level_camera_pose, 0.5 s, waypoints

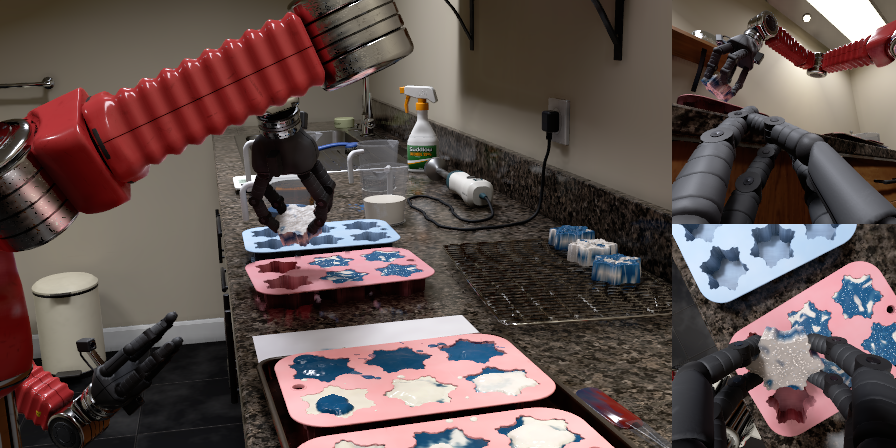R -70 276 1232, 9 93 35, 96 1 -28, 36, tips 18 -25 146, 18 27 147, -18 29 146, -18 -27 146. L -274 433 1157, 66 -68 -31, -43 0 -90, 0, tips 18 -26 137, 18 -33 156, -18 -9 156, -18 9 156. Camera 1293, -1 23 97, 100 4 0
R483569558509593535596501472036t500500500i500500500m500500500r500500500 L432608539566432469457500410000t500500500i500500500m500500500r500500500

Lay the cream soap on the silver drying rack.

R508567546506597523597500477021t500511496i500482495m500490498r500512497 L431608539t500494495i500517498m500501500r500499500
